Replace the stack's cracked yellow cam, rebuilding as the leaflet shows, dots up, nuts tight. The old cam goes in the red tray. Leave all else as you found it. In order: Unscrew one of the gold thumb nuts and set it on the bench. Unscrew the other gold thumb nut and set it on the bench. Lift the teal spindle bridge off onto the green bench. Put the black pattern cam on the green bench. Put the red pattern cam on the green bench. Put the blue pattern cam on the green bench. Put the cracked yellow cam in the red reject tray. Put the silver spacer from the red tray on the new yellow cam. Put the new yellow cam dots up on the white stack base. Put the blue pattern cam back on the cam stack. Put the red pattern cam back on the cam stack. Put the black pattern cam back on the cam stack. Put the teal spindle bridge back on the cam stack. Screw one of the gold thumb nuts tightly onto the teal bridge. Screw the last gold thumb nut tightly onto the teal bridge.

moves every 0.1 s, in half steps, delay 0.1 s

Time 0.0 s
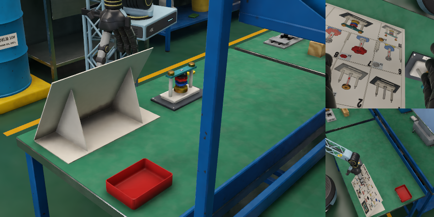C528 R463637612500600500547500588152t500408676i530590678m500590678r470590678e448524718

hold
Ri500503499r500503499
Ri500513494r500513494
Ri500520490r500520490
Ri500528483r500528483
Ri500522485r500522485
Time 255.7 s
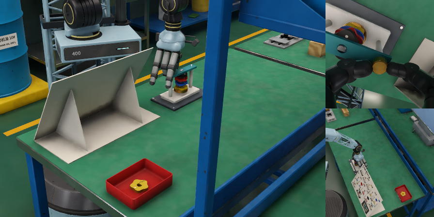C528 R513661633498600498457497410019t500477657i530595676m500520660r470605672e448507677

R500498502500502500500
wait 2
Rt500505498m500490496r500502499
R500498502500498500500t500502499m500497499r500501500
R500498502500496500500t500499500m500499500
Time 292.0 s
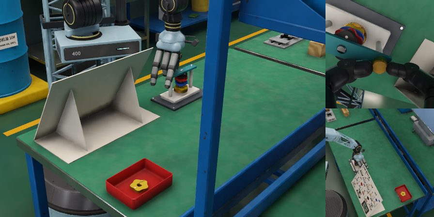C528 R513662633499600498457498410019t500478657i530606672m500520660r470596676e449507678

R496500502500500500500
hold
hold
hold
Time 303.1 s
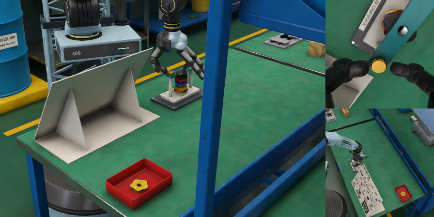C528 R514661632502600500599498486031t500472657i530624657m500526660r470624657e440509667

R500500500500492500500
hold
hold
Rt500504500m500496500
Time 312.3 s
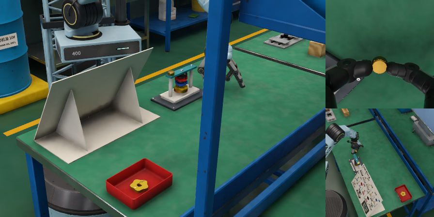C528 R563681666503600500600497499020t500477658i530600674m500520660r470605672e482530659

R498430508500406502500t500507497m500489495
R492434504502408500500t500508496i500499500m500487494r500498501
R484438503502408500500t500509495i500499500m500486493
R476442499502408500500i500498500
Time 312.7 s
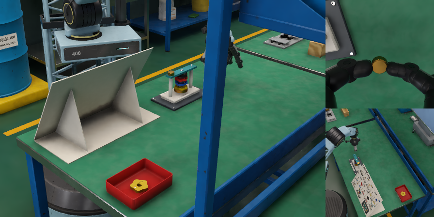C528 R563667667503600501579497561019t500477658i530597676m500519659r470602674e472527652

R466450495500408502500t500509496i500498501r500499500
R458454492500410502500r500499500e442500458
R453460486500410502500r500498501
R447466482502410502500r500497501
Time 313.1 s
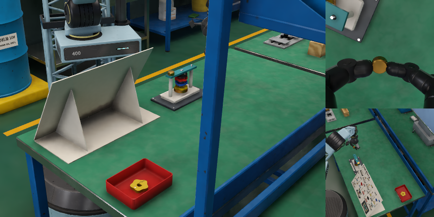C528 R555656666501600502525498597019t500478657i530595676m500519659r470600674e460526645

R445472480502408502500
R447478480502408502500e440522444
R449486480502406502500r500497501e445532440
R455494482500402502500e453540438
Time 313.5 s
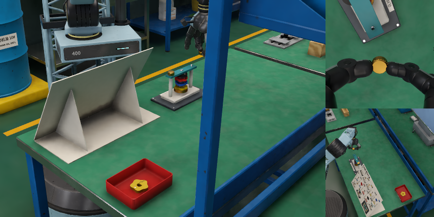C528 R545651662499600503461497592019t500478657i530595677m500519659r470597675e447528636

R461502484500400502500
R469512487500400502500
R476526489502400502500
R484526495500422502500
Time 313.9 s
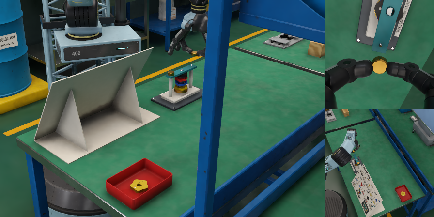C528 R537652659497600501410497543019t500478657i530595677m500519659r470595676e439537623

R492516496500460500500
hold
hold
Rt500506497i500499500m500490495
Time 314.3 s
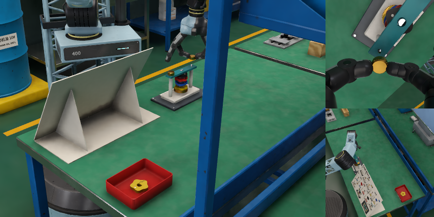C528 R536654658497600501402497518019t500478657i530595677m500519659r470595676e438544617

R500504496500502500500t500503498i500498500m500494497r500498501
R496514488500502498500i500499500r500499501
R493520486
R496520490500500498500i500501500
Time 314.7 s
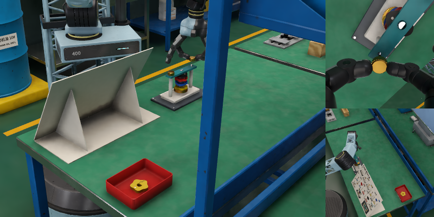C528 R535656657498600501402498519020t500477658i530593677m500520660r470594677e437544616

R500514496
hold
hold
hold
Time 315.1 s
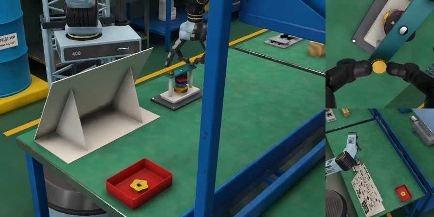C528 R535659656498600501402498519020t500477657i530594677m500520659r470594677e437545615

R498504500
R498508500
R498508500
R498508500
hold
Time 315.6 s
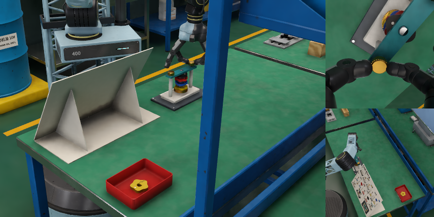C528 R535660656498600501402498519020t500477657i530594677m500520659r470594677e437546615

Rt500506498i500501500m500493497r500501499
Rm500491496
Rt500507497m500490495
R498500498500506500500t500509497m500488495
R498500498500538500500t500509496m500487494e501484512
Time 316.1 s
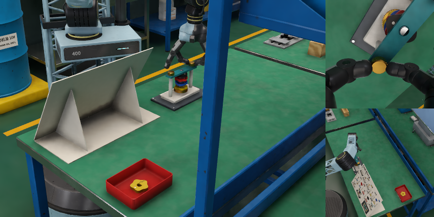C528 R535661656498600501402498519019t500477657i530595677m500519659r470594676e438546615

R500502498500574500500
R500502498500596500500t500509496
R500500498502602500500
R500500498502604500500
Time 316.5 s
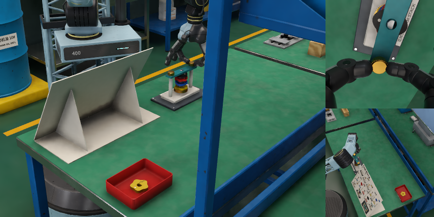C528 R535661656499600501418498558019t500477657i530595677m500519659r470595676e439539621

R500500498502604500500e508452556
R500500498500604500500
R500500496500606500500
R500500496502608500500
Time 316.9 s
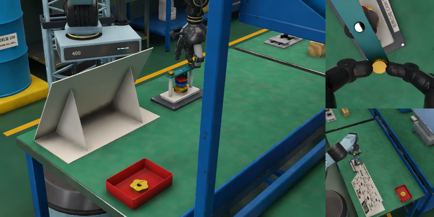C528 R536661656500600503478497598019t500477657i530595677m500519659r470595676e441529632

R500500496502608500500
R498500496502608500500e513464562
R498500498500606500500
R498500496500604500500
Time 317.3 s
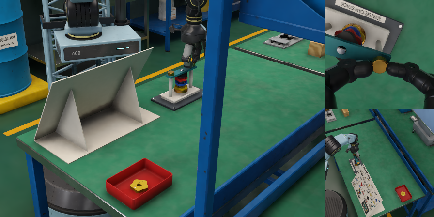C528 R536661655502600503552497585018t500478657i530595677m500520659r470595676e444520646

R498500498500602500500
R498500498500602500500
R498500496500602498500
R498500498500600498500e514484541
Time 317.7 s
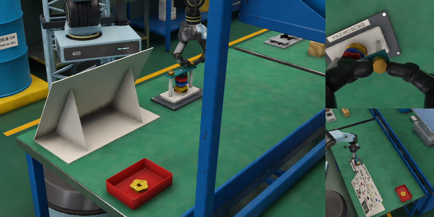C528 R535661655503600501596497527018t500478657i530595677m500520659r470595676e448514659

R498500498502598500500
R498500498502596500500
R498500500500594500500
R498500500500594500500
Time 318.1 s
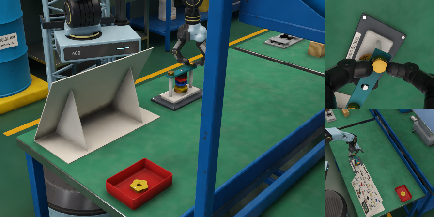C528 R535661655503600499591497458018t500478657i530595677m500519659r470595676e451511667

R500500498500594500500
R500500498500594500500
R500500500500594500500
R500500500502594500500
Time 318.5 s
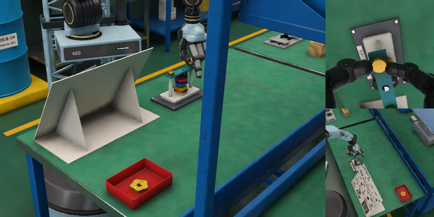C528 R534661655502600498545497411018t500477657i530595677m500519659r470595676e454509675

R500500500502584500500
R500500498500552500500
hold
R500500498500502500500
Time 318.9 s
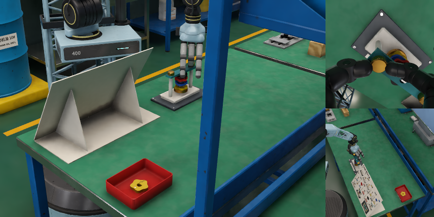C528 R534661655501600498490498400018t500477657i530595677m500518659r470595676e456509679

hold
Rt500506497m500491495
Rt500502499m500497499
R502500498500492500500t500499500m500501500
R502500498500474500500
R502498498500452500500t500499500m500501500
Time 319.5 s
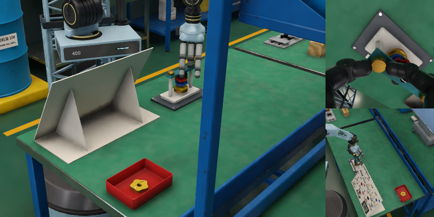C528 R534661655501600498490498400020t500476658i530595677m500519660r470595676e456509679

R500498498500428500500
R500500498500412500500t500497500m500503500e485506471
R500500498500406500500t500496500m500504500
R502500498498404500500
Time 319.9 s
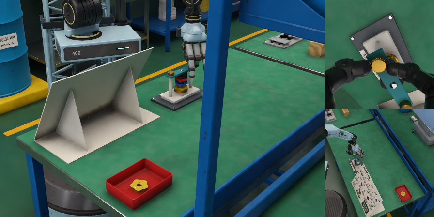C528 R535660655502600498536497407023t500474658i530595677m500521660r470595676e454509676

R502500500498404500500t500499500i500513493m500503500r500514493
R502502502500406500500i500517491r500517491
R500502500500406500500i500517490r500517490e484510457
R500500500500404500500i500513491r500516489
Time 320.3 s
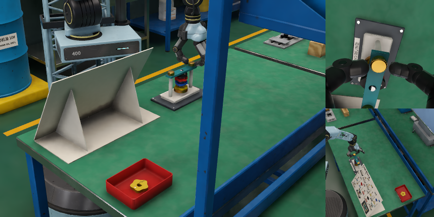C528 R535661655503600499587497450030t500472658i530605672m500525660r470605671e451511670

R500500500500402500500i500507494r500513490
R502500500500402500500i500507494r500510492
R502500500500402500500i500506495
R502500502500400500500
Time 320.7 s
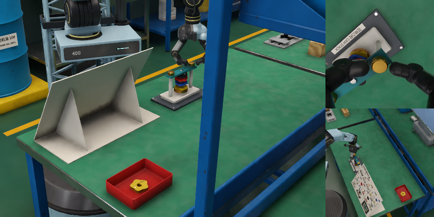C528 R535661655504600501598496518030t500472658i530614666m500525660r470622659e448513660

R500502502498398500500i500505496e481528439
R500502502498396500500i500505496
R500502502500396500500i500505496
R500500502500396500500i500505496
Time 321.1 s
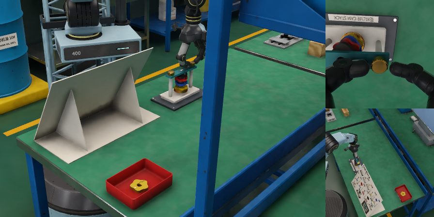C528 R535661655503600502561497579030t500472658i530617663m500525660r470625657e444519648

R500502502500396500500i500505495
R498500502498396500500
R498502502498396500500i500504496
R498502502500396500500i500503497e487554434
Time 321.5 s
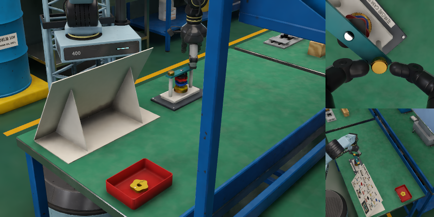C528 R535661656501600503491497600030t500472658i530621661m500525660r470625657e441527635

R498502502500398500500i500503497
R498500498498398500500
R498500502498400500500i500503497e496554444
R498500502498400500500i500503497
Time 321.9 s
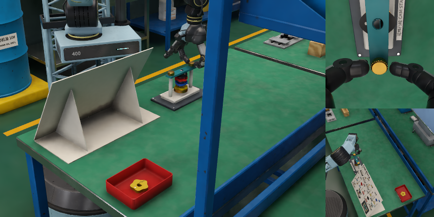C528 R535661656499600502426498567030t500472658i530619662m500525660r470625657e438537623

R498502498500420500500i500503497
R500500500500456500500i500503497
R500500502
R500500502i500505496
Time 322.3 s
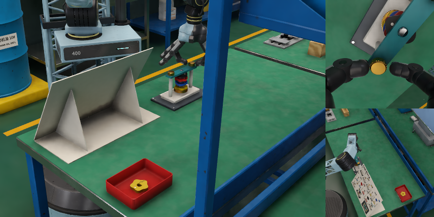C528 R535661656499600501402499518030t500472658i530616664m500525660r470625657e437546615

hold
Rt500503500i500509492m500497500
R500502500500502500500t500505500m500495500
Ri500504496
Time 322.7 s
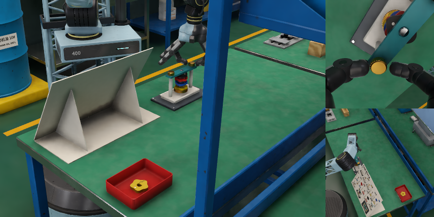C528 R535661656499600501402499518029t500472658i530621661m500525660r470625657e437546615

R500500502500502502500t500499500m500495500
Rt500500499i500503497m500499499
R498500500500502500500t500503498i500501499m500494497r500497503
R498500498500520498500t500508496i500497502m500490494r500493506
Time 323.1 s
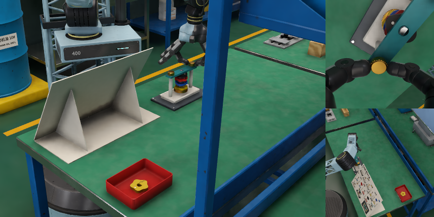C528 R535661656498600501402498519023t500474658i530620661m500520660r470625657e438546615

R500500500500556500500i500494505m500489494r500492507
R502500500500586500500t500510497i500493505m500488495r500490508e506458540
R502498500500598500500i500495503r500492506
R502498500500602500500i500496503r500493505
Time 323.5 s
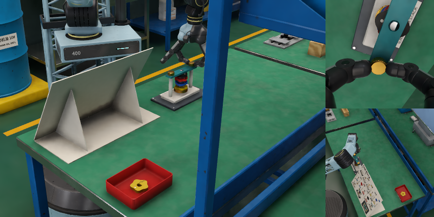C528 R535661656499600501414498551019t500476657i530613667m500519658r470616665e439540620

R502498500502604500500i500494504
R500498500502606500500t500508496i500493504r500497502
R500498498502606500500i500497501r500497502e511452560
R502500498500606500500i500498501m500487494r500497502
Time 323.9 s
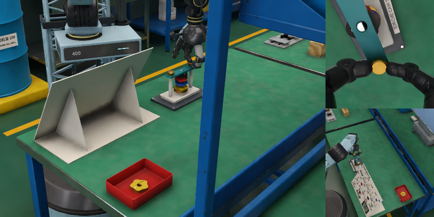C528 R535661656500600503471497596019t500477657i530606672m500519659r470609669e440530632

R500498498500606500500i500496502
R500498498500604500500i500494503
R500498498500604500500e515466561
R500498498500604500500i500496502
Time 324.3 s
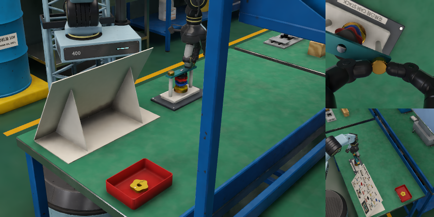C528 R536661656502600503545497589019t500477657i530601674m500519659r470607671e444521645

R500498498500602500500i500496502
R500498498500602500500
R498498498500602498500
R498498498500600498500
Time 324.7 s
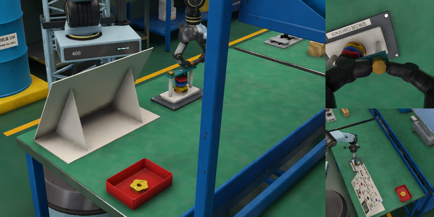C528 R536661655503600501593497536019t500477657i530597676m500519659r470606671e448515657

R498498498502598500500
R498498498502598500500
R498498498500598500500
R498498500500596500500e513492531
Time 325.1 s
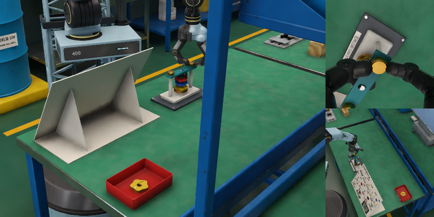C528 R535661655503600500594497466019t500477657i530596676m500519660r470606671e451511667

R498498500500596500500
R498498498502594500500
R498498500500594500500
R498498500500594500500
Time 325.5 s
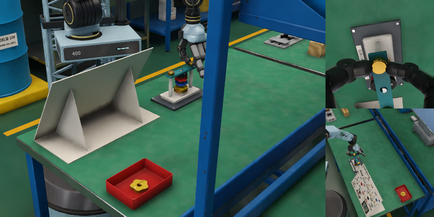C528 R535661655502600498551497414019t500477657i530596676m500519660r470606671e454510674

R498498500500592500500
R498498500500566500500
R498498500500530500500
hold
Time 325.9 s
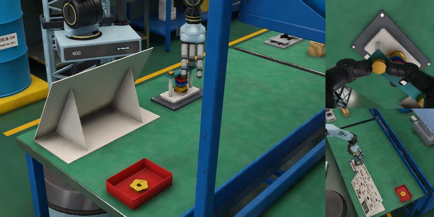C528 R535661655500600497492497400019t500477657i530596676m500519660r470606671e457509679

hold
Rt500505498i500499500m500491496
R498498498500494500500t500501499i500499500m500498499
R500496498500476500500t500499500i500501500m500501500
R500496498500456500500i500501500
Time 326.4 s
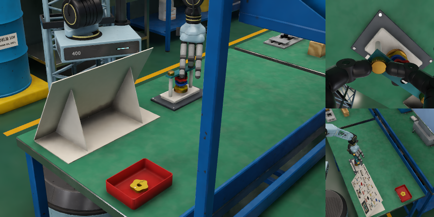C528 R535661655500600497491497400020t500476658i530595676m500519660r470606671e457509679

R500498498500432500500t500500499m500501500
R500500498500414500500t500499500m500501500
R500500498500406500500t500496500m500504500e483506467
R502500500500404500500t500495500
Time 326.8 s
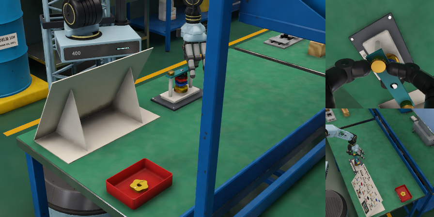C528 R535661655502600497534497406023t500474657i530596676m500520660r470606671e455509676

R502500500500404500500t500496500i500502499r500501499
R502500500500406500500t500499500i500515492m500502500r500509493
R500500500500406500500t500501500i500521487m500502500r500514490
R500500500500404500500i500519487
